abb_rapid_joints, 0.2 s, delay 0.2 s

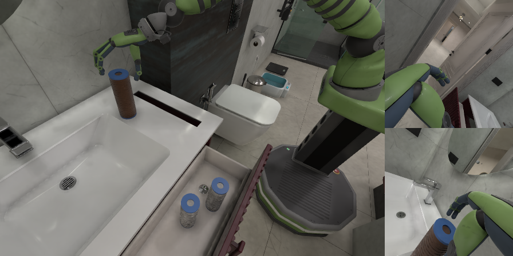R joints 54 40 8 62 7 7 -29, 633 -893 1027, 28 -22 -93, 73 -58 36, 91, tips 15 -12 143, 23 95 144, 6 94 144. L joints -38 14 -21 147 -7 -48 66, 529 6 1168, 39 -86 -32, -91 -41 -2, 118, tips 15 27 141, 23 -110 144, 6 -110 144. Torso joints 517. Camera 976 -419 1359, -60 -32 -73, -54 84 7
T_ROB_R: MoveAbsJ [54.4,40.1,8.0,62.3,7.2,6.6,-29.3], vmax, fine, tool0;
T_ROB_R: g_MoveTo 91.4;
T_ROB_R: Set_thumb [15.0,-11.9,143.5];
T_ROB_R: Set_index [22.9,94.9,144.0];
T_ROB_R: Set_middle [5.9,94.1,143.9];
T_ROB_L: MoveAbsJ [-38.1,13.7,-20.7,146.5,-6.7,-47.7,66.4], vmax, fine, tool0;
T_ROB_L: g_MoveTo 118.1;
T_ROB_L: Set_thumb [15.1,27.5,140.9];
T_ROB_L: Set_index [23.2,-110.2,143.8];
T_ROB_L: Set_middle [6.1,-110.3,143.7];
Set_torso [516.5];

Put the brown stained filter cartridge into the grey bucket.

T_ROB_R: MoveAbsJ [56.2,42.4,10.5,62.8,6.7,3.9,-30.7], vmax, fine, tool0;
T_ROB_R: g_MoveTo 84.0;
T_ROB_R: Set_thumb [14.8,-8.4,145.5];
T_ROB_R: Set_index [22.9,92.2,144.1];
T_ROB_R: Set_middle [5.8,91.8,143.8];
T_ROB_L: MoveAbsJ [-38.0,13.6,-20.7,146.6,-6.8,-47.7,66.4], vmax, fine, tool0;
